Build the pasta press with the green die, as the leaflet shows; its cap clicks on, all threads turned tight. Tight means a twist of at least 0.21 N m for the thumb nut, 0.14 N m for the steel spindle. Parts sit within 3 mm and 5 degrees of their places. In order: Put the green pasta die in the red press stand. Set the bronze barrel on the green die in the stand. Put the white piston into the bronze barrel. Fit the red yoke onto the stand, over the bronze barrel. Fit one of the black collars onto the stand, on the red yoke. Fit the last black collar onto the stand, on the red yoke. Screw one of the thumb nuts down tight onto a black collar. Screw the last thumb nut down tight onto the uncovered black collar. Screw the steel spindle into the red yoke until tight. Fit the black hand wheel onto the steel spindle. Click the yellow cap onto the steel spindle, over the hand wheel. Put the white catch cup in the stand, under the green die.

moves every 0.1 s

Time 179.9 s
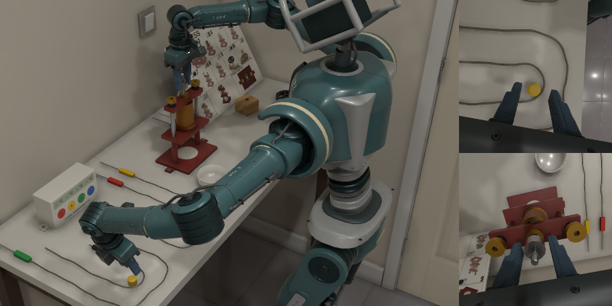C535 R467730664499600498456498410037e539680686 L441780525523594525575500434040e487697476

R500500500500478500500
hold
R500500500
R500500500500500500479
hold
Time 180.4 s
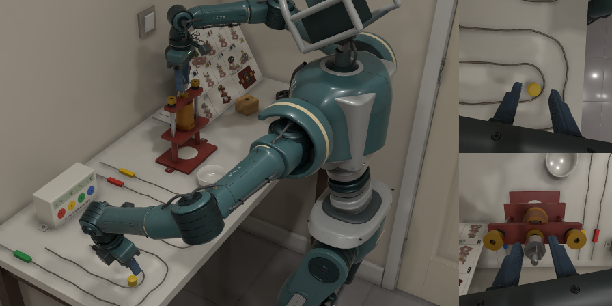C535 R467730664499600498466498406037e539680686 L441780525523594525575500434040e487697476

hold
hold
R500500499500504500500
R500500499500522500500e499495498
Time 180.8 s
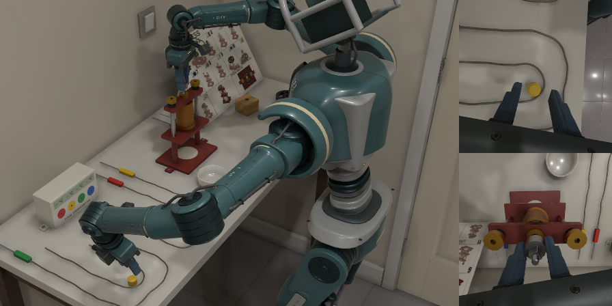C535 R467730664499600498464498407027e539680686 L441780525523594525575500434040e487697476

R500501499500542500500
R500501499500554500500
R499501499500556500500
R499501499500555500500
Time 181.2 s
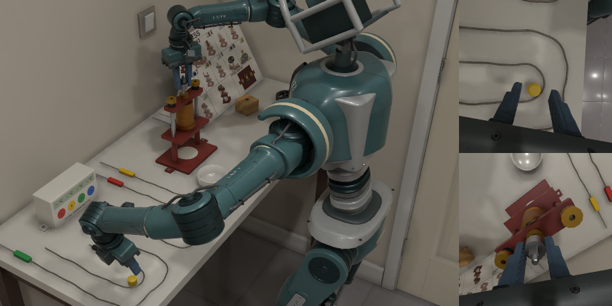C535 R467731664499600498418499443027e539678686 L441780525523594525575500434040e487698476

R499501499500555500500
R499501499500556500500e501493498
R499501499500556500500
R499501499500556500500
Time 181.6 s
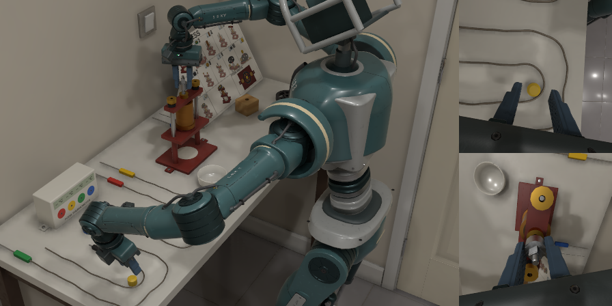C535 R467731664499600499404500529027e539676685 L441780525523594525575500434040e487698476

R498501499500556500500
R498501499500556500500
R498501499500555501500
R498501499500556501500
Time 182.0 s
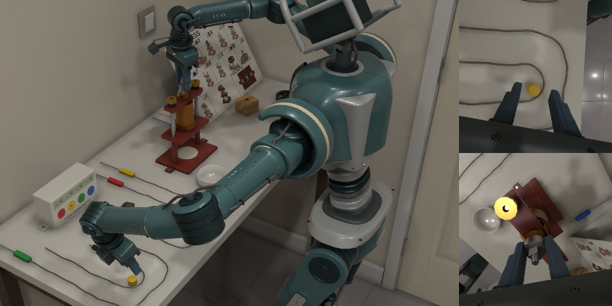C535 R468731664500600499454501589027e539674684 L441780525523594525575500434040e487698476

R498501499500556501500e500492497
R498501500500556501500
R498501500500555501500
R498501500500556501500
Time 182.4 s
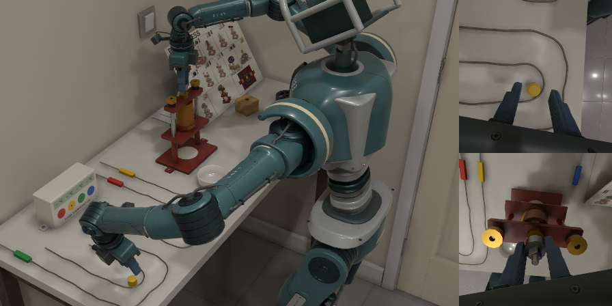C535 R468731664500600498523502597027e540671683 L441780525523594525575500434040e487697476

R498501500500556501500
R498501500500555501500e500491495
R498501501500556500500
R498501501500556500500
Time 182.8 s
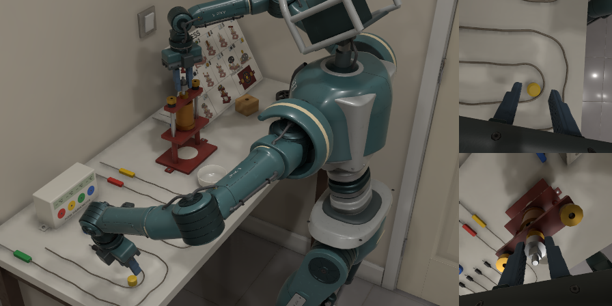C535 R467732664500600498591501542027e540668682 L441780525523594525575500434040e487698476

R498501501501556501500
R499501501501556500500
R499501501500556500500
R499501501500556500500
